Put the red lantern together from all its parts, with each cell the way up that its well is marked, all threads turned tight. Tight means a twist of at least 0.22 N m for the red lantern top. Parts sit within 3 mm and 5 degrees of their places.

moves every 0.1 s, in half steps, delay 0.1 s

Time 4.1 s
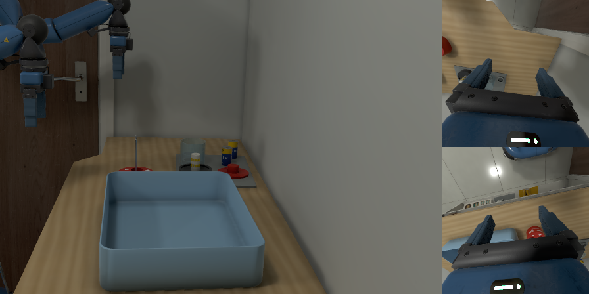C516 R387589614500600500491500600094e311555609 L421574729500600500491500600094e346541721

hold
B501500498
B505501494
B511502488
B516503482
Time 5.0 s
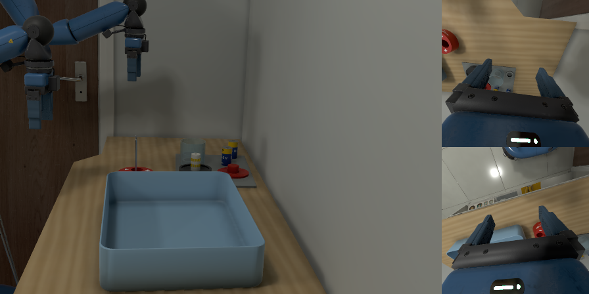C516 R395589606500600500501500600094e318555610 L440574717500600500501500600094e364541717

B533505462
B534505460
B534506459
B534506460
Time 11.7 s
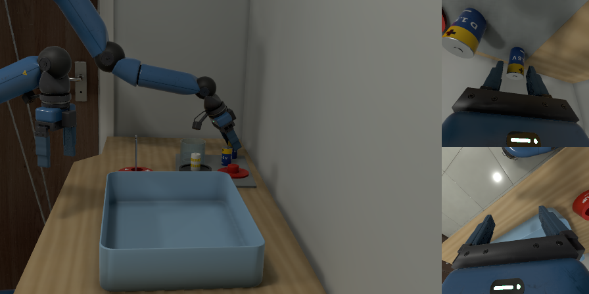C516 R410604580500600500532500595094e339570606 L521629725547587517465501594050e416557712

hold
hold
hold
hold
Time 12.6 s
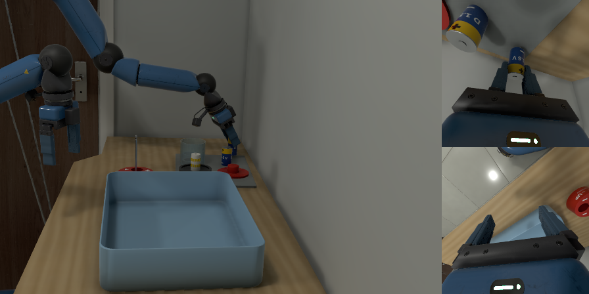C516 R414603583505600505532494595094e340570606 L521625724547587516465501594032e415558712

R575462582549500488500 L473434459444492520500
R578458588558500493468 L464438443437490523500
R579454589563496500500 L455442431435490527500
R575452589566492507500 L448446423435490531500
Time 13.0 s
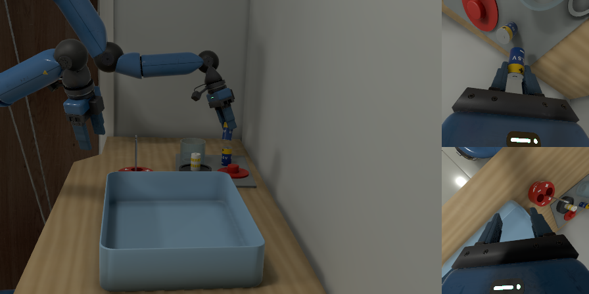C516 R432594603513589543530455584050e356567601 L514609714532592478455535582032e415557716

R573450588566488511500 L445448416436490534500
R573450585562484514500 L441448411436490534500
R574448584559486510500 L436450408437492535500
R575448582555490505500 L434452404438494538500
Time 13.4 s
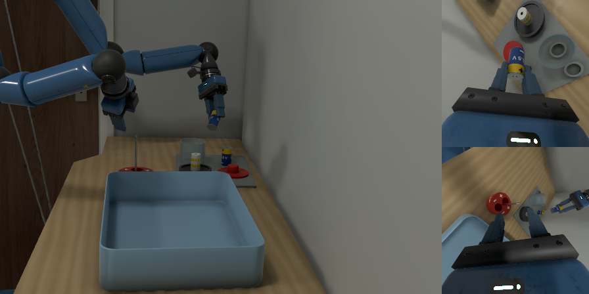C516 R449583622500560580528423558050e375560597 L501598695514577438438555555032e413558718

R568454573547496500500 L433450402440496539500
R557460560536500498500 L431452401442498538500
R543472542526500499500 L428452401445500537500
R527482525516500500500 L432454403451500536500
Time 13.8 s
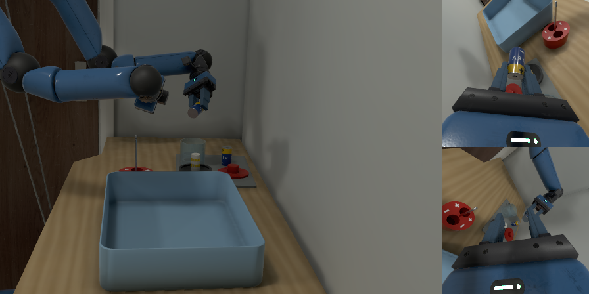C516 R462574636496534594527410533050e386554597 L488589676500550413423555532032e409561716

R512492512507502500500 L440460413458502531500
R502498504 L448466427467502524500
L464476448476502516500
L477484468485502510500
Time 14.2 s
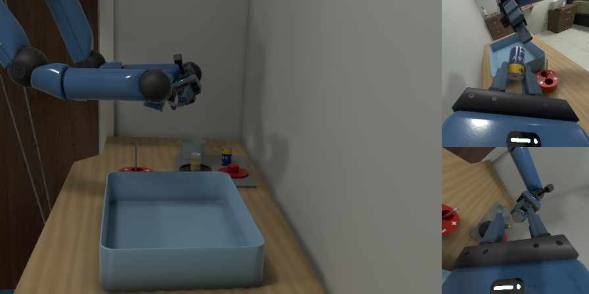C516 R465572640496526596527408526050e389551598 L475580657491520402411543517032e400564711

L489492484
L498498496498500503500
L500500500499500502500
hold
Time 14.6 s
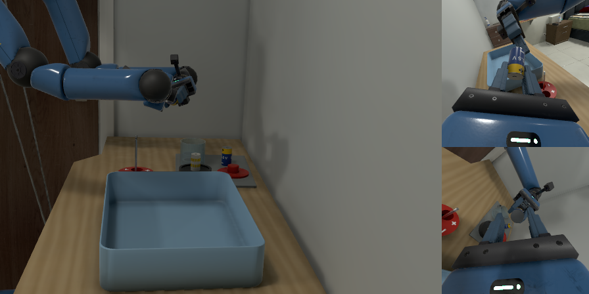C516 R466572640497526596527408526050e389552598 L472578653490513401409540515032e398565710

L497498501
hold
hold
hold
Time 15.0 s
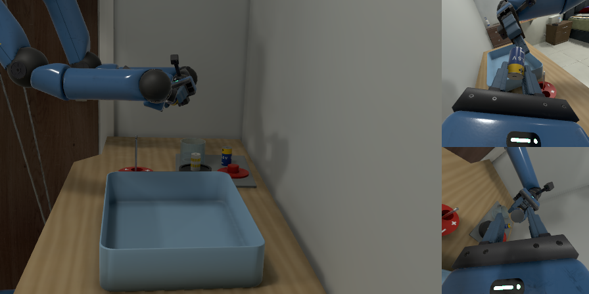C516 R465572640497526596527408526050e389552598 L472578653490513401409540515032e398565710

R503500511501500498500
R508504521
R510506527
R509506528
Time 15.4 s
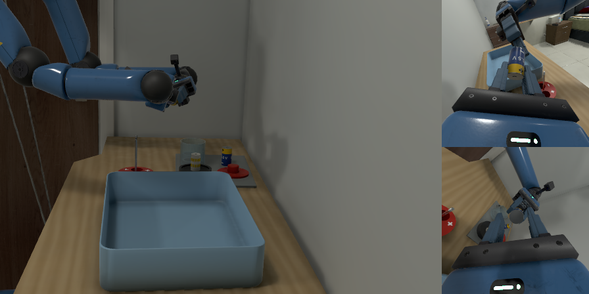C516 R467573643497526597527407526050e390551599 L472578653490513401409540515032e398565710

R506506522
R503506514
hold
R499500502
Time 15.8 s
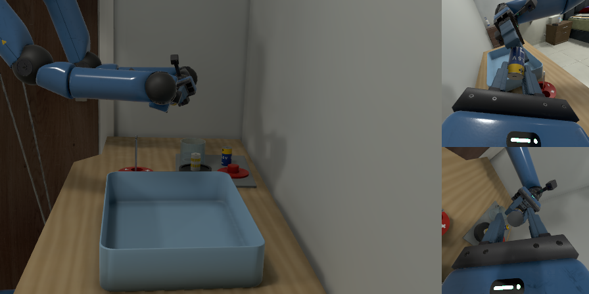C516 R468574647497526596527407526050e391550601 L472578653490513401409540515032e398565710

R500498500500502500470
hold
hold
hold
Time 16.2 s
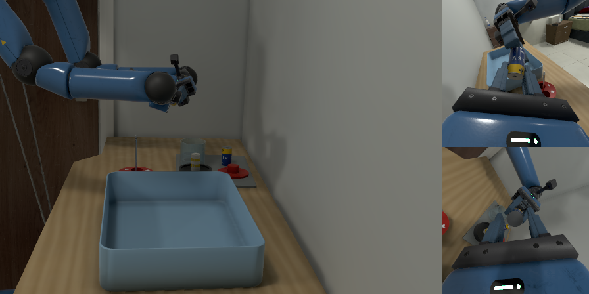C516 R468574647498526597527407526040e391551601 L472578653490513401409540515032e398565710

hold
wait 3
L500500500500500500518
hold
hold
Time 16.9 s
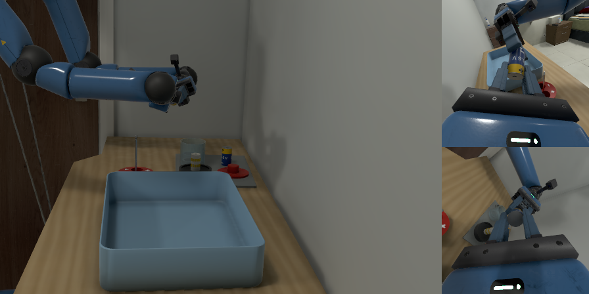C516 R468574647498526596527407526032e391551601 L472578653489513401409540515032e398565710

hold
hold
hold
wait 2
R493494484 L505506519
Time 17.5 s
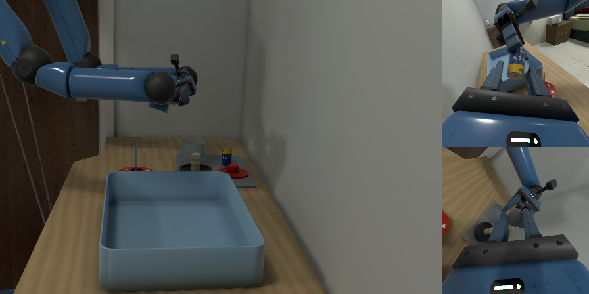C516 R468574647497526596527407526032e391551601 L472578653490513401409540515050e398565710

R488488462499500502500 L515516541503498502500
R480496439489506519500 L527530560523492516500
R473508424476514540500 L535542570542484532500
R472528423469520549500 L545548569551476540500
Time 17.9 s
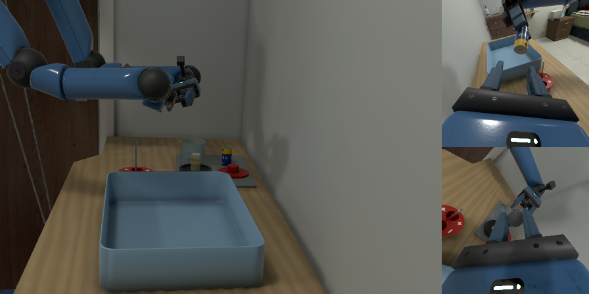C516 R465574637498532595538413531032e388552598 L477584663492524403406530515050e401564712

R472546430467524552500 L551548563555470540500
R473558444465528551500 L555548561555462537500
R471566462466530549500 L557550557552458533500
R472568481465534547500 L558550555550452530500
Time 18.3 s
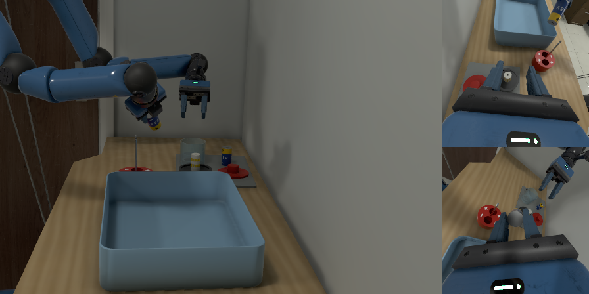C516 R459584623499555583573444538032e383555595 L488595677503559420400497495050e407562715

R470570499464538544500 L561550555547448526500
R470568515466542541500 L566550558546444520500
R471564525467542536500 L567550559545442515500
R476556528470540531500 L567548556539444509500
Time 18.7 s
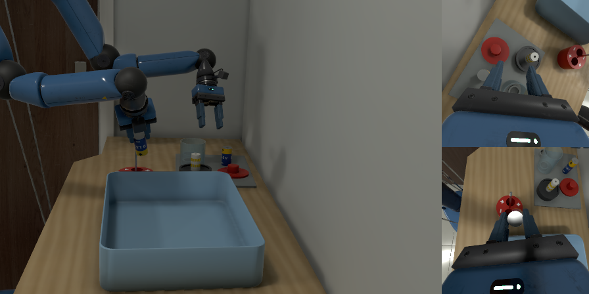C516 R452602624499577564597485519032e373561601 L504608692517587454416489447050e414558713

R484548523476534525500 L563544551533450503500
R492536514486522515500 L547532538523462500500
R495524504493512508500 L532522524514476499500
R498512499 L515512509508488498500
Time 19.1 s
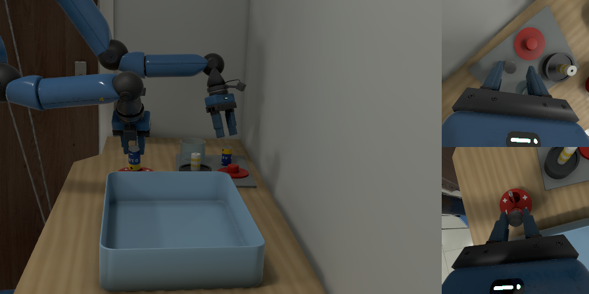C516 R449611628499585553600500501032e370563604 L515615701525594477435499424050e420554712

hold
L498498499
hold
hold
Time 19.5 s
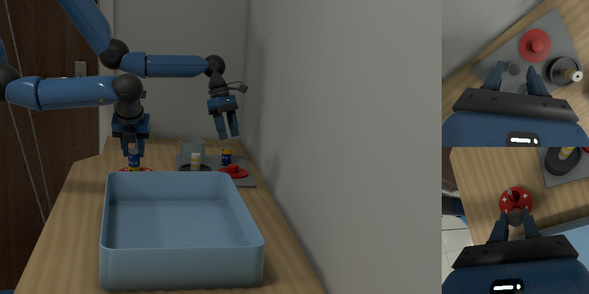C516 R449611627500585553600500501032e370563604 L516615701527594478436500423050e420554711

hold
L500500500
R500498500
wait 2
R498506511498502499500
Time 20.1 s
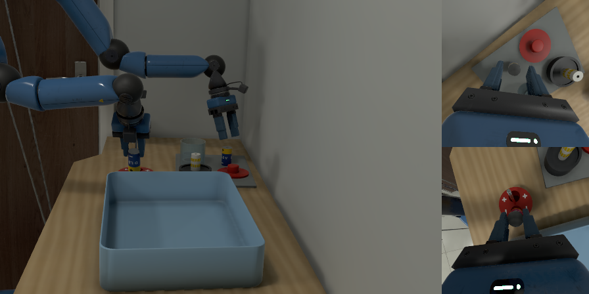C516 R449611627500585553600500501032e370563604 L516616701527594478436500423050e420554711

R500514519497502501500
R499516513497502501500
R500512504
R500508500496500500500
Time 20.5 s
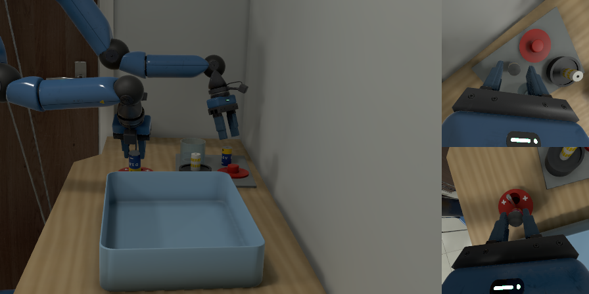C516 R449614630500586552600500500032e369563605 L516616701527594478436500423050e420554711

R500504500488500500500
R500502504481500500500
R499504509478500498500
R498508511479500499500
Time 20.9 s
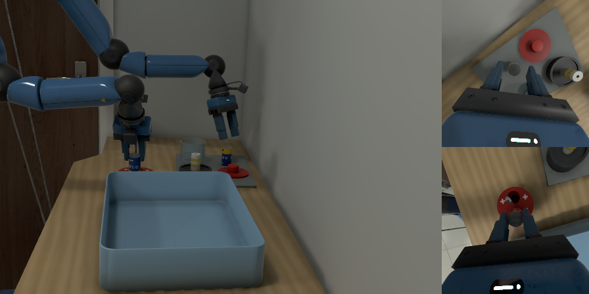C516 R449615631500591542600500500032e369563608 L516616701527594478436500423050e420554711

R499508509484500500500
R501504505491500499500
hold
hold
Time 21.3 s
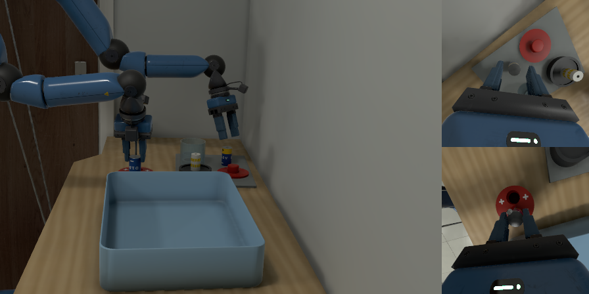C516 R449617632500595533600500500032e369563609 L516616701527594478436500423050e420554711

hold
hold
R499512502
R499528502
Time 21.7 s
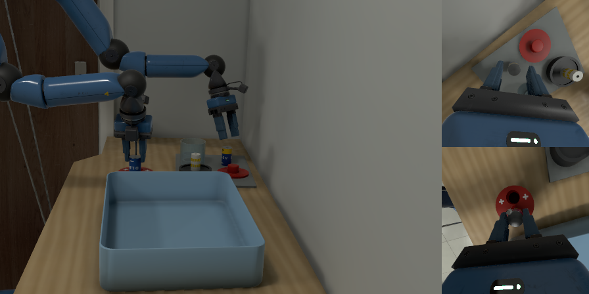C516 R449618633500594533600500500032e369563609 L516616701527594478436500423050e420554711

R500532500
R500530500
R500522500
R500514500
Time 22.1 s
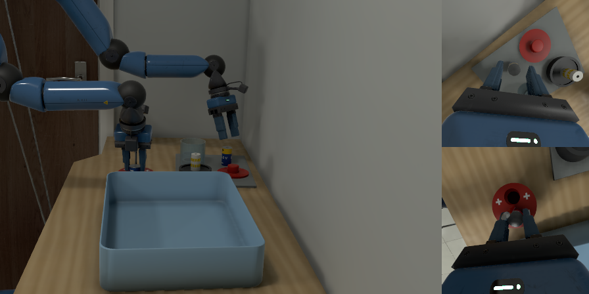C516 R449625633500594533600500500032e369563609 L516616701527594478436500423050e420554711

R500506500
hold
hold
R499500502500500500514
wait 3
